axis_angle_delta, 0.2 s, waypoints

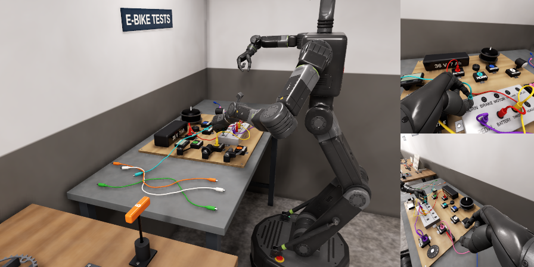R 431 -394 1114, -30 49 -82, 86 51 0, 11, tips 15 29 124, 15 65 125, 6 43 74, -10 40 66, -22 39 60. L 404 129 907, 3 -64 -77, -100 -1 -3, 0, tips 15 -37 124, 16 -58 126, 7 -45 63, -10 -43 56, -22 -41 51. Base. Camera -36 1491 1421, 36 -86 -35, -93 -37 -2

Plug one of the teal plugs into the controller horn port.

right position: 0.0 0.0 0.0; rotation: -0.32 -0.76 0.56 0.3; gripper: 1.0; thumb: 0.0 0.0 0.0; index: 0.0 0.0 0.0; middle: 0.0 0.0 -0.1; ring: 0.0 0.0 0.0; little: 0.0 0.0 0.0
left position: 0.0 -0.1 -0.9; rotation: 0.58 0.05 -0.81 0.1; gripper: 0.0; thumb: 0.3 -2.9 -1.4; index: 0.6 3.0 -1.5; middle: 0.0 0.0 0.0; ring: 0.0 0.0 0.0; little: 0.1 0.1 0.1
base: 0.0 0.0 0.0
